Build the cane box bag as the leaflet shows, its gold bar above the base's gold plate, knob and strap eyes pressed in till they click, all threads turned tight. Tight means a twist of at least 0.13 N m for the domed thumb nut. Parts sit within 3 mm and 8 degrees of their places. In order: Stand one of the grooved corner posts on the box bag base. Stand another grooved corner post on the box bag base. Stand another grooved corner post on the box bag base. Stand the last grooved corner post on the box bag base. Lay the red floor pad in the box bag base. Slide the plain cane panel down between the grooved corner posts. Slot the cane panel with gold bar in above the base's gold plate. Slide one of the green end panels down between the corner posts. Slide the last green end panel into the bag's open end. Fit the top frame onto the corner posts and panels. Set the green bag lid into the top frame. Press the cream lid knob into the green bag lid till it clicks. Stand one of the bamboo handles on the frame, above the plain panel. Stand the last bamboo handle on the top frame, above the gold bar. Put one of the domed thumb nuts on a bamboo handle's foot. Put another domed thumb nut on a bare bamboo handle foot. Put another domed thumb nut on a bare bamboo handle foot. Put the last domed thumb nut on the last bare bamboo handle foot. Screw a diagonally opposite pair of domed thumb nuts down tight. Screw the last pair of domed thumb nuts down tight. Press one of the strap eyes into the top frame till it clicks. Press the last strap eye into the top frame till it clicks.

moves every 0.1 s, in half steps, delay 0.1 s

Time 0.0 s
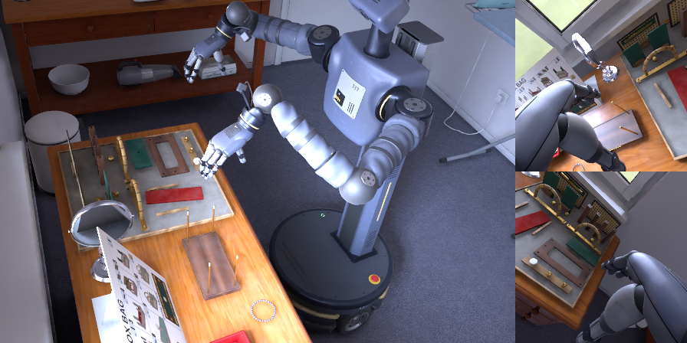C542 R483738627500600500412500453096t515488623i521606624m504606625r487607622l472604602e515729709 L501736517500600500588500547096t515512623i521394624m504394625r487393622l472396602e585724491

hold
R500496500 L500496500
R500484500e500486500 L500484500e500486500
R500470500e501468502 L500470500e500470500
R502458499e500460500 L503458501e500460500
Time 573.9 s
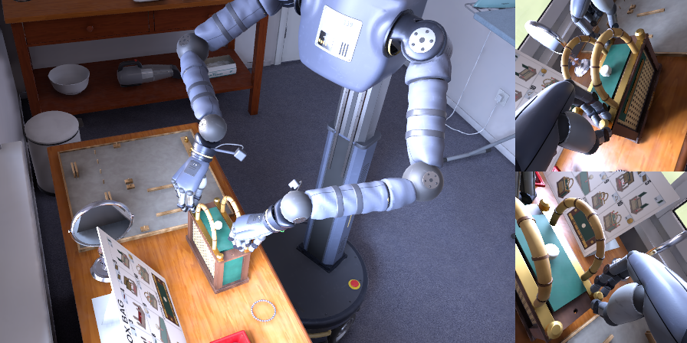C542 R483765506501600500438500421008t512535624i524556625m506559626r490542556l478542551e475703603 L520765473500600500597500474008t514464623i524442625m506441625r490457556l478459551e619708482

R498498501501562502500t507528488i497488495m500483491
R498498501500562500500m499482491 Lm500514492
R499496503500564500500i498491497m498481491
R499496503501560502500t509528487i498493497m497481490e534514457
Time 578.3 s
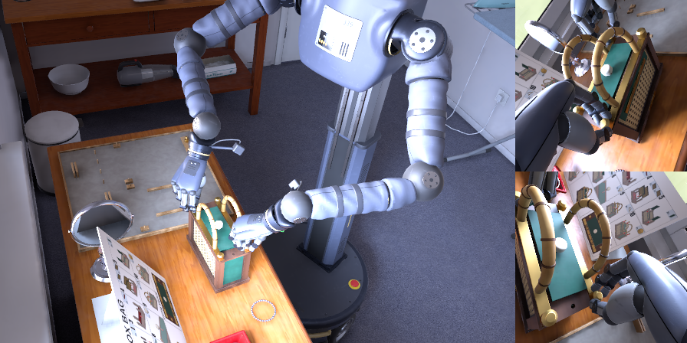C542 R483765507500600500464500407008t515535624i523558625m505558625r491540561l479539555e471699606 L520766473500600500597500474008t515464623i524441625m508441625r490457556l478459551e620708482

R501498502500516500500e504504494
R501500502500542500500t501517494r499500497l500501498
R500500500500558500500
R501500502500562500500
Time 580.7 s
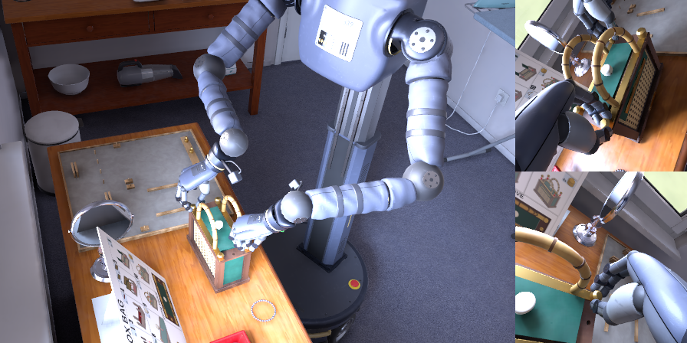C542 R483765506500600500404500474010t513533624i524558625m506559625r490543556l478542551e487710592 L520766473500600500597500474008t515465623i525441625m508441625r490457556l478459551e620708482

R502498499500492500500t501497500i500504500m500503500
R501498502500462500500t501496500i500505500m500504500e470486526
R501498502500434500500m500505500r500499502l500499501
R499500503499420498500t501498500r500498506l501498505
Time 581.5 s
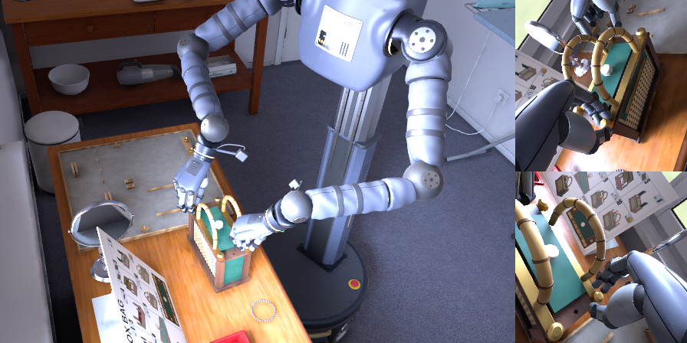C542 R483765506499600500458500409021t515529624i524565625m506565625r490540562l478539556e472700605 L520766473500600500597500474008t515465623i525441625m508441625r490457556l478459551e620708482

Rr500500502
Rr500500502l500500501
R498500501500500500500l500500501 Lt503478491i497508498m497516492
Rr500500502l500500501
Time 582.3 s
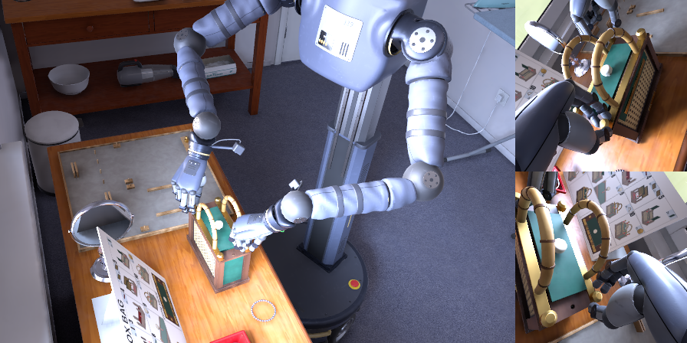C542 R483765506500600500464500407019t515530624i523564625m506564625r490540566l479539559e471699606 L520766473500600500597500474007t515465624i524441626m505443624r490457556l478459551e619708482

Rt500505500i500495500m500495500
Rt500499500i500495500m500495500
Rt500499500i500495500m500499500
Rt500504499i500499500m500498499 Lt502477490i498509496m500512493
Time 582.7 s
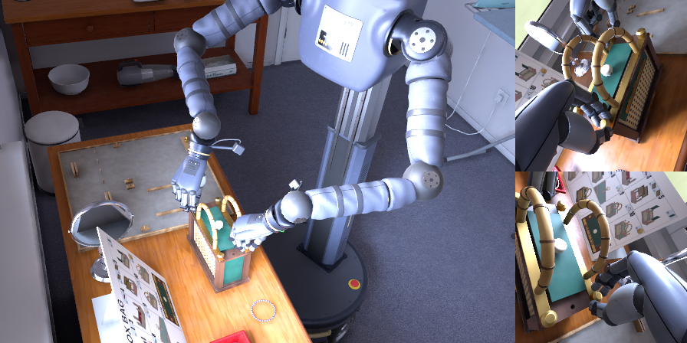C542 R483765506500600500464500407012t515531625i524558626m506559626r490540566l479539559e471699606 L520766473500600500597500474007t516465624i524441625m506443624r490457556l478459551e619708482

Rt501516496i499495498m500493497r500500498l500501499
Rt502523492i498491496m499490495r500500497l501500497
Rm499490495l501501497
Ri498490496m499489495r500500497
Rm500489495r500500497l500500498
Rl500500498
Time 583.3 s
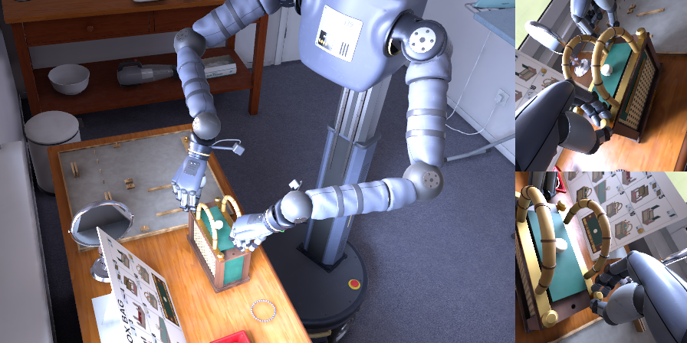C542 R483765507500600500464500407008t515535624i523557625m505558625r491540562l479540556e471699606 L520765473500600500597500474007t516464623i525441625m506443624r490457556l478459551e620708482

Rr500500497l500500498 Lt501478491i498509497
R502498499500510500500
R503498501500534500500r500501497l500501498
R503500501500554500500t502522492l500501498e523526483
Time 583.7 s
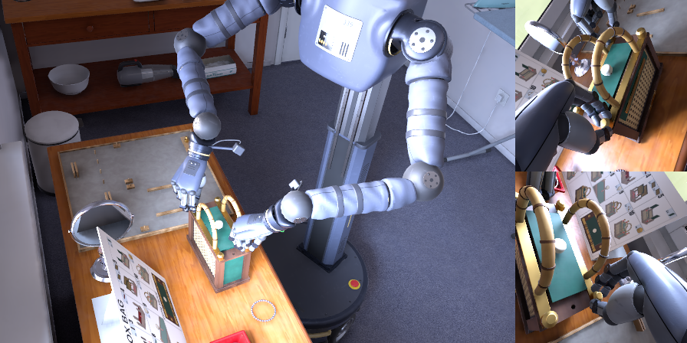C542 R483765506500600500458500409008t514535624i523557625m506558625r491540559l479540554e473701605 L520765473500600500597500474007t516464623i525441625m506443624r490457556l478459551e620708482

R503500501500560500500m500488495r499501498
R501498502500562500500t506524490i498490496m499486493r499501499l500501499
R501498502500564500500t508527489i498489496m499484492l500501499
R500500500501564502500t510528488i498489495m499483491r500501499
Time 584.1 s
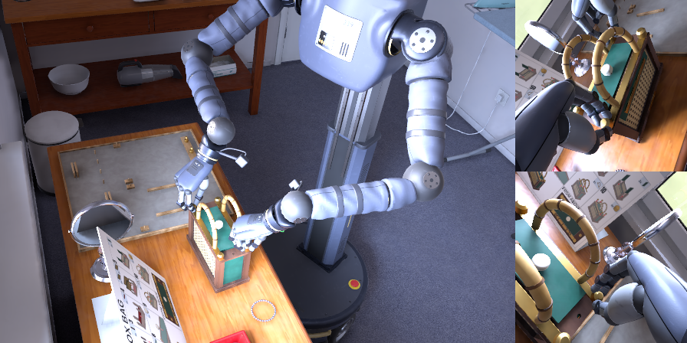C542 R483765506501600500422500437007t509535624i523555624m506560626r490541557l478541552e480707599 L520766473500600500597500474007t516464623i525441625m506443624r490457556l478459551e620708482

R500500500501562502500t513528488i498490496m499482491r500501499e538518456
R501498502500552500500t515529488i498492497r500501499
R501498502502528499500
Rt517529488m497480490
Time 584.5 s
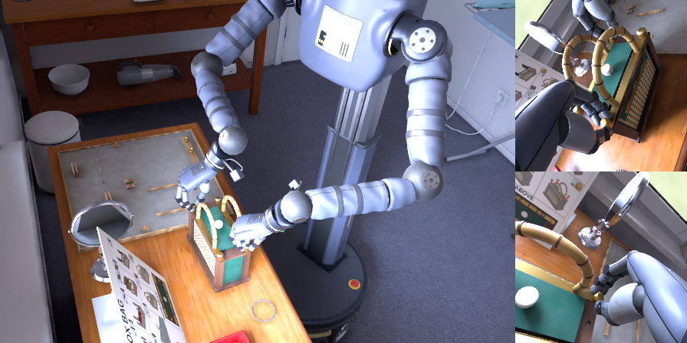C542 R483765506500600500404500473006t508536623i524553624m507560626r490542556l478542551e486710592 L520766473500600500597500474007t516464623i525441625m506443624r490457556l478459551e619708482

R501498502500502500500i497491496
Ri496490495m501484491
Rt510524488i495483492m504493496
Rt507518492i496485494m502497499
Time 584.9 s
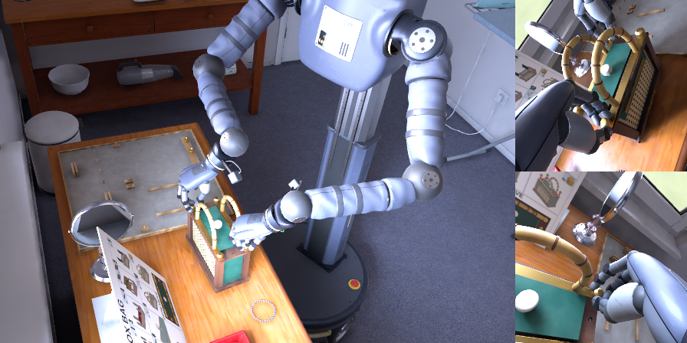C542 R483765506500600500403500474000t517542623i525560626m503546619r490543556l478542551e487710591 L520765474499600500597500474007t516464623i525440625m506442624r490457556l478459551e619708482

R496500502t496503499i499493498m499505503 Lt500479491i497511496
Rt491489504i501500500m497507503
Rt491487504i500502500m497508503
R494502502501496502500t491488504i500503500m497509504
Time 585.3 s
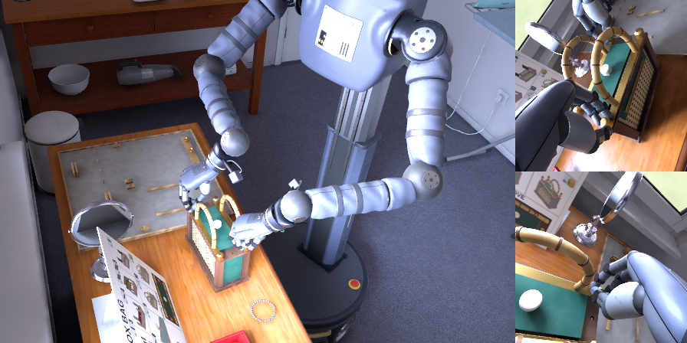C542 R484765506500600500403500475000t520545621i526560626m504545619r490543556l478542551e487710591 L520765474499600500597501474007t516463623i525440625m506442624r490457556l478459551e619708482

R496502502500468500500t495493501i500504500m497510504
R498502501500434500500t499492501i499505500m498517506r500498503l500499501
R497502503500420500500i499503499m500521506r500498506l501498505e447468553
R497502503500416500500t501495501i498501499m503523507r500499505l500499504
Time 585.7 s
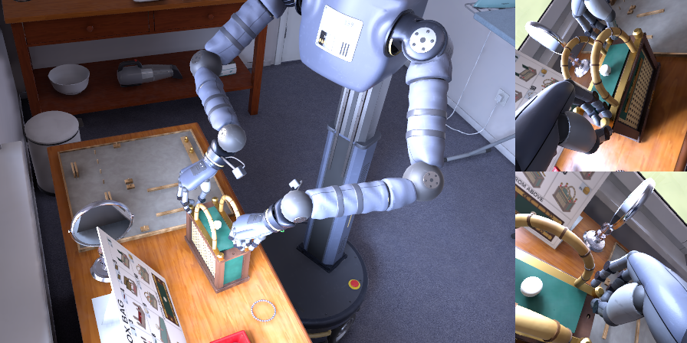C542 R483765506500600500416500446012t514533624i526568626m502552620r490541558l478541552e479707599 L520765473499600500597501474007t516463623i525440625m506442624r490457556l478459551e619708482

R498504501500414500500i497496498m506523506r500500503l500499502
R502504499499418498500i496492498m506522506r500500502l500500502
R506504498499446498500i496488498m506523506r500500502
R507504497499478498500i496484498m507524507r500500502
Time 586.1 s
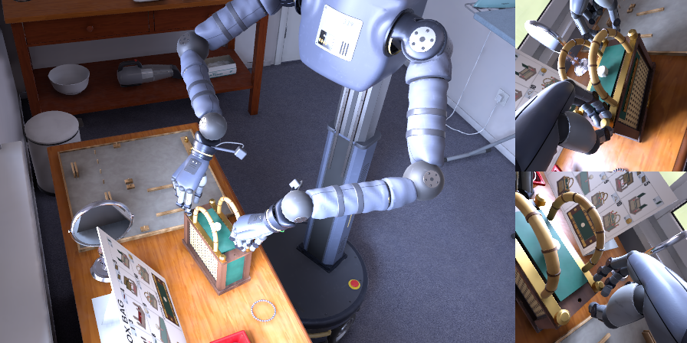C542 R482765507499600500459500409024t515529624i526577626m506558621r490541562l478540556e471699606 L521766473500600500597500475007t516465624i525441625m506444624r490457556l478459551e620708482

Ri496481497m507526507r500500502l500500502 Lt499477490i497509497m499510494
Ri496478496m506528507r500500502
R511502495i495476495m507529507r500500502
R511498495i495474494m506531508l501500501
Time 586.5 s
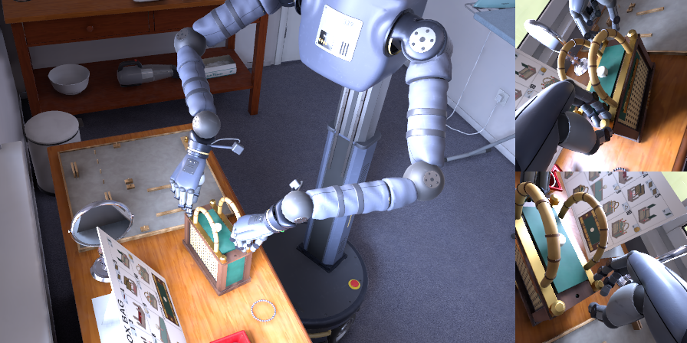C542 R482765507499600500462500407024t515529624i526578627m507558621r490541565l478540558e471699606 L521766473500600500597500475007t515465623i524442625m505444624r490457556l478459551e620708482

R511492495i495471493m506533508
R511486495i495469492m506534507
R511480495i494466491m506536507l500499501
R509476496i494463489m505537506
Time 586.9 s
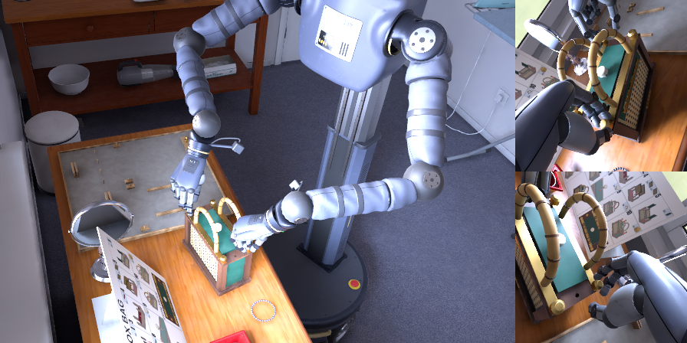C542 R482763507499600501462501407025t515529624i526579627m507559623r490541566l479539559e471698606 L521766473500600500597500475007t515465624i524442625m505444623r490457556l478459551e620708481

R509476496i494461488m505538506e490484498
R507482495497496499500i494458486m505539505e492486497
Rm505539505 Lt499476490i498508498m500509496
Ri493459485
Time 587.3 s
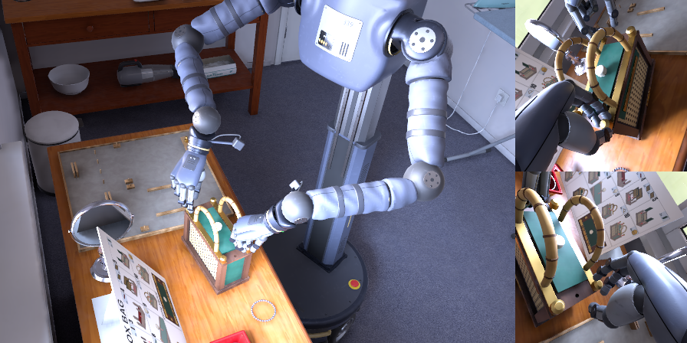C542 R482760507500600500463500407024t515529624i523548620m509588630r490541566l478539560e469696606 L520766473500600500597500474007t514465623i524442625m505443624r490457556l478459551e620708482

Ri499502501m499492499
Ri503520510m496472498 Li498509496m500511494
Ri503523510m496473496
R499500503i502515505m498485497
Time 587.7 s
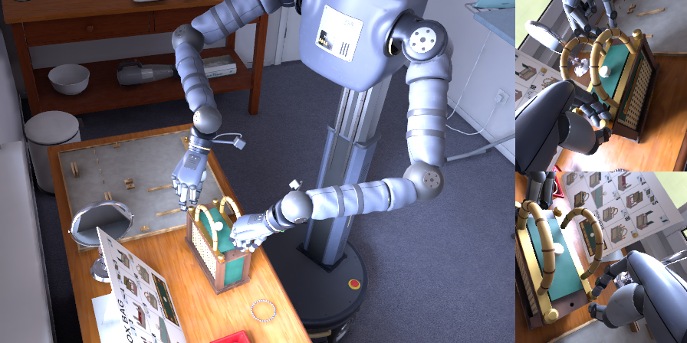C542 R483760506500600500464500407021t515529624i523558624m507571627r490541566l478539560e469696606 L520766473500600500597500474007t513465623i524442625m505443624r490457556l478459551e620708482

R499500503
R499500503m500498499
hold
hold
R496498495500496500500
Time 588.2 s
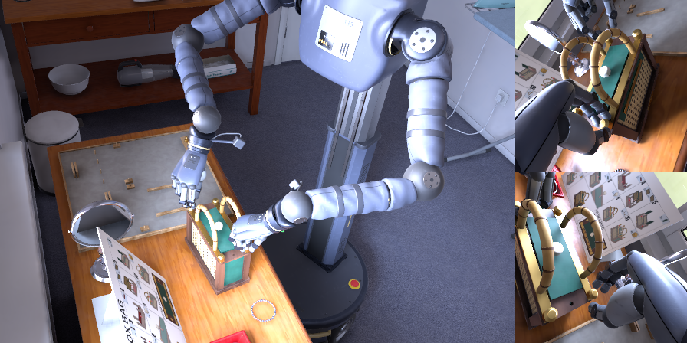C542 R483760507500600500464500407021t515529624i523565625m506565625r490541566l478539560e469696606 L520766473500600500597500474007t513465623i524442625m505443624r490457556l478459551e620708482

R493496488499492498500
hold
R499498498
hold
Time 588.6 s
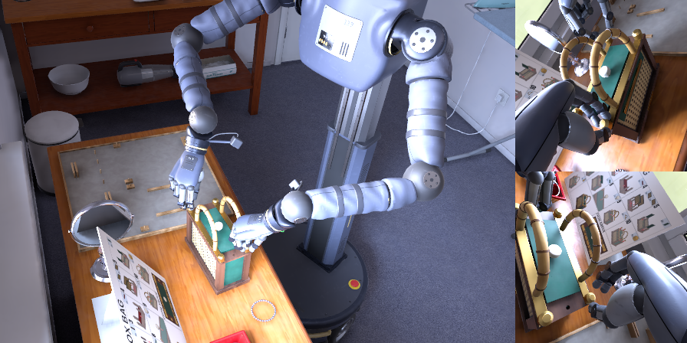C542 R482760505501600500467500405021t515529624i524565625m506565625r490541566l478539560e469695605 L520766473500600500597500474007t513465623i524442625m505443624r490457556l478459551e620708482

hold
R498504501501500502500
R498510501
R500514500
R501516502
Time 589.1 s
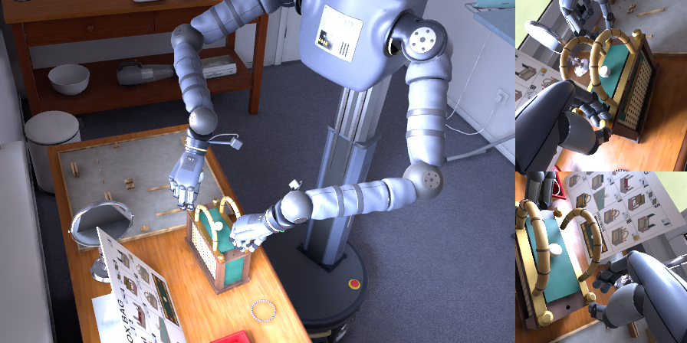C542 R482761505500600500467500405021t515529624i524565625m506565625r490541566l478539560e469696605 L520766473500600500597500474007t513465623i524442625m505443624r490457556l478459551e620708482

R501516502
R501514502
R500510500
R498508501
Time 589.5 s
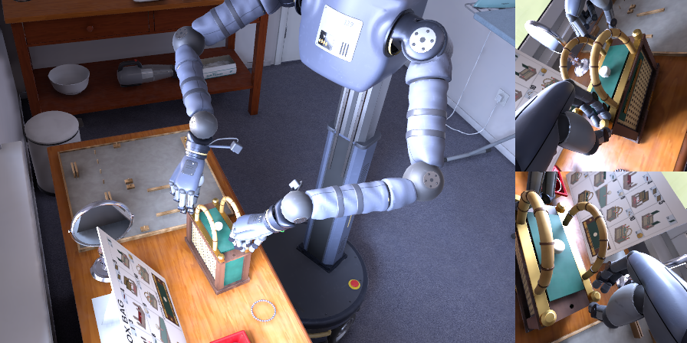C542 R482764505500600500467500405021t515529624i524565625m506565625r490541566l478539560e470697604 L520766473500600500597500474007t513465623i524442625m505443624r490457556l478459551e620708482

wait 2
R501500502
hold
Rt500504500i500496500m500496500
Rt500505500i500495500 Lt502477490i498509497m501511495
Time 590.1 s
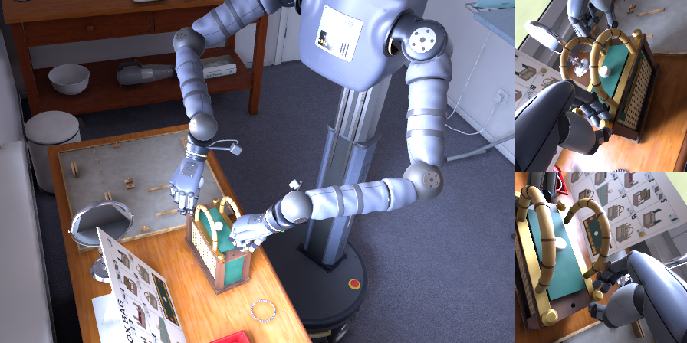C542 R482765505500600500467500405021t515529624i524565625m506565625r490541566l478539560e471698605 L520766473500600500597500474007t513465623i524442625m505443624r490457556l478459551e620708482

Rt500505500i500495500m500496500
Rt500505500i500494500m500495500
Rt500501500i500499500m500499500
Rt501510497i499495498m500496498r500500499l500500499
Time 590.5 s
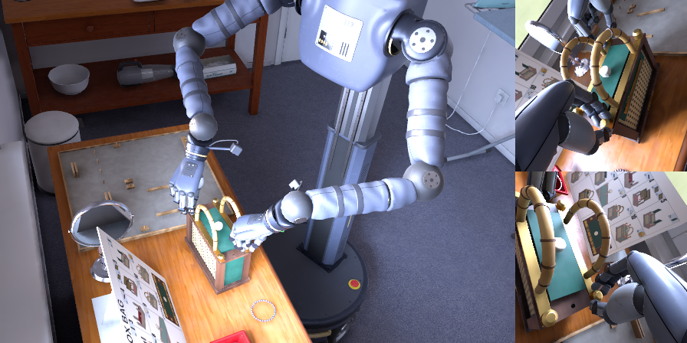C542 R482765505500600500467500405012t515533625i524560626m506561626r490541566l478539560e471697604 L520765473500600500597500474007t514465623i524441625m506443624r490457556l478459551e620708482

Rt502520492i498491496m499492496r500500497l501500497
Rt503525489i498488495m499489495
Ri498488495r500500497l501501497
Rt503524490i498487495m500489495r500500497l501501497
Ri497487495r500500497
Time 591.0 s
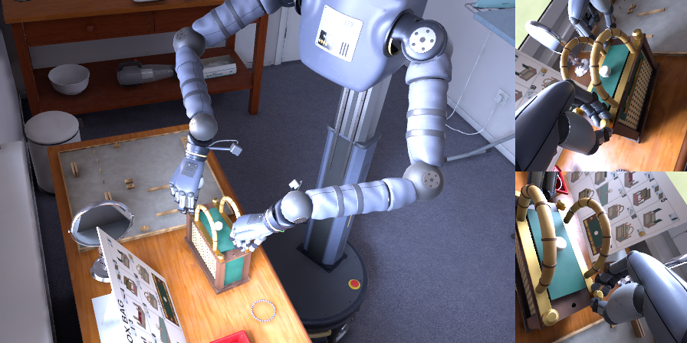C542 R482765505500600500467500406008t515536624i524559625m506560625r490540562l479539556e471698605 L520765473500600500597500474007t514465623i524441625m506443624r490457556l478459551e620708482

Rr500500497l500500498
Li498511496m500510495
Rr500501497l500500498
hold
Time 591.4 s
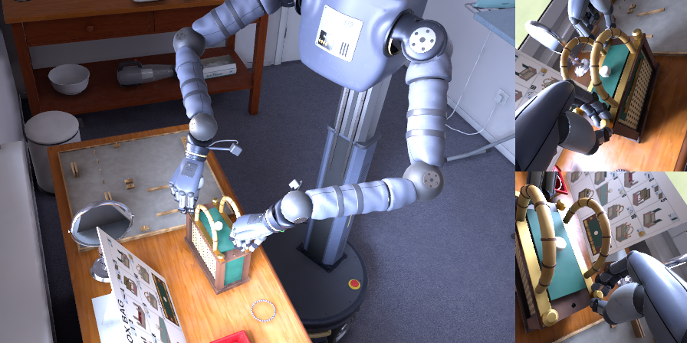C542 R482765505500600500467500406008t515536624i524559625m506559625r490541559l479540553e471698605 L520765473500600500597500474007t514465623i524441625m506443624r490457556l478459551e620708482

R502496499
Rt502524490r499501499l500501499
R502494499
hold
Rr500501499l500501499
R502496499
R502496499500512500500
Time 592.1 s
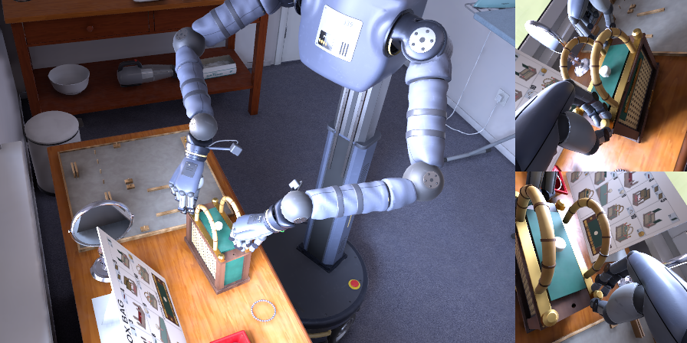C542 R481765505500600500467500406008t515536624i524559625m506559625r490543556l478541551e471698604 L520766473500600500597500474007t514465623i525441625m506443624r490457556l478459551e620708482

R502496499500538500500
R504496500500556500500
R504496500498562501500e529530477
R502496499498564501500
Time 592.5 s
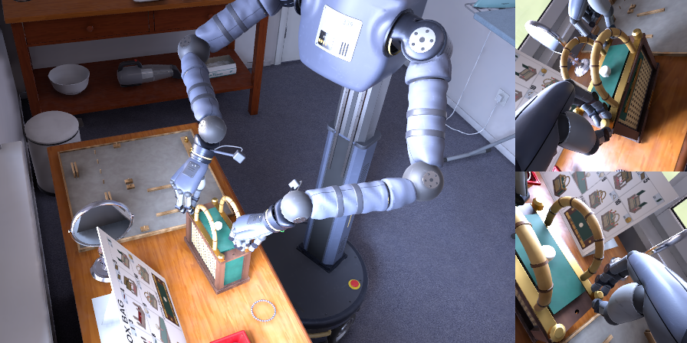C542 R482765505500600500436500423007t511537623i523557625m506561625r490543556l478542551e476703601 L520765473500600500597500474007t515465623i525441625m506443624r490457556l478459551e620708482

R500496500500564500500t508523491i498489496m499487494
R500496500500564500500
R501496502500564500500t510523491i498490496
R501496502501550502500e529508461
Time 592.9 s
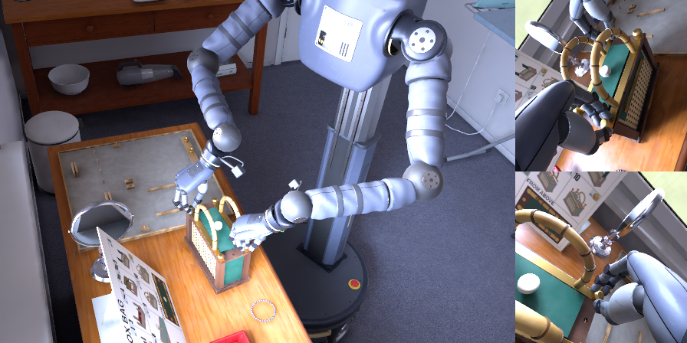C542 R482765505500600499408500460007t509537623i524556625m505561625r490543556l478542551e484709594 L520765473500600500597500474007t514465623i525441625m506443624r490457556l478459551e620708482

R501496502503524501500t511524490
L501498502
R499496503500502500500
Rt512524490
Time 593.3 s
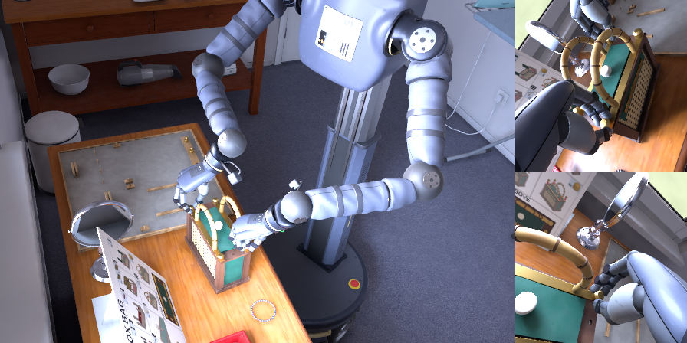C542 R482765505500600500405500470007t510537623i524555624m505561625r490543556l478542551e486709591 L520765473500600500597500474007t514464623i525441625m506443624r490457556l478459551e619708482

hold
Rt509517494i498493498m500490496
Rt502505499i499498499m500497499
Rt499499500i500501500m500501500
R500498500t500498500i500502500m500502500
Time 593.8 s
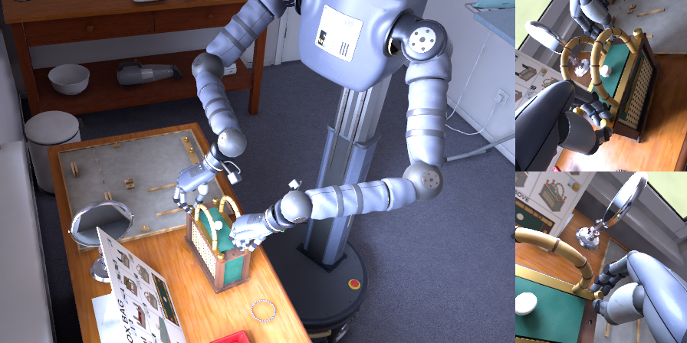C542 R482765505500600500405500470009t510535624i524556625m505561625r490543556l478542551e486709591 L520765473500600500597500474007t514464623i525441625m506443624r490457556l478459551e619708482

R500498500500492500500t500498500i500503500m500503500
R500500500500462500500t501496500i500505500m500504500
R501502502500432500500t504496500i500506500r500498503l500499501
R500502504500420500500t505497500m501500500r500498506l500498505
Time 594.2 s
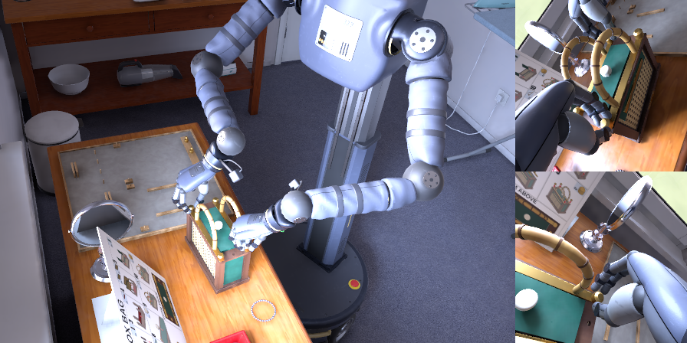C542 R482765504500600500412500453017t510531624i524561625m505565625r490542556l478542551e481707596 L520765473500600500597500474007t514464623i525441625m506442624r490457556l478459551e619708482

R500500504500416500500r500499504l500499504e450462545
R501500502500416500500r500500502l501499505
R501500502499424498500i500501501r500500502l501499504
R501500502499454498500l501499504
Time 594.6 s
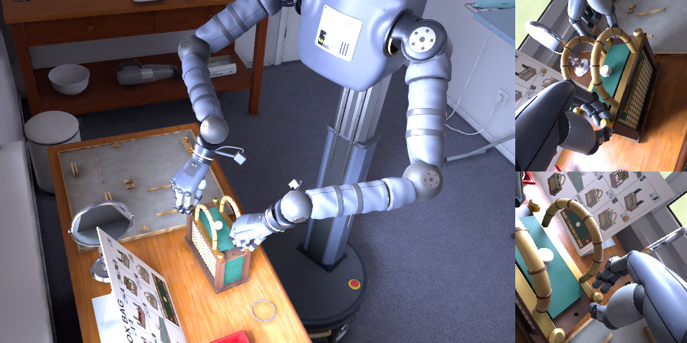C542 R482765505499600500455500411021t514529624i524564625m506565625r490541561l478539556e472699604 L520765473500600500597500474007t514464623i525441625m506443624r490457556l478459551e620708482

Rr500500502l500500502
Rt501500500r500500502l500500501 Lt502477491i497512496m499510496
Rr500500502
Rr500500502
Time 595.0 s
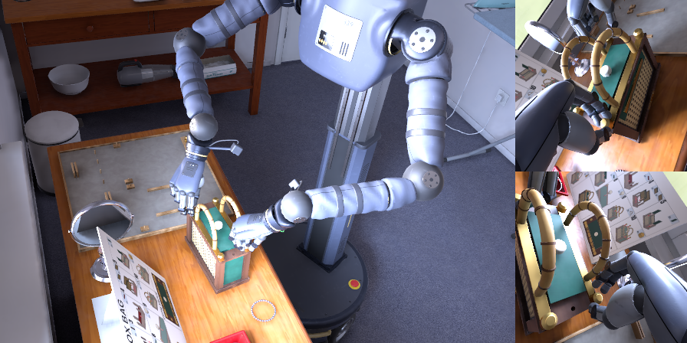C542 R482765505500600500467500405021t515529624i524565626m506564625r490541564l478539559e471698605 L520765473500600500597500474007t515464623i525441625m506442625r490457556l478459551e620708482

hold
R498502501
hold
R501502502
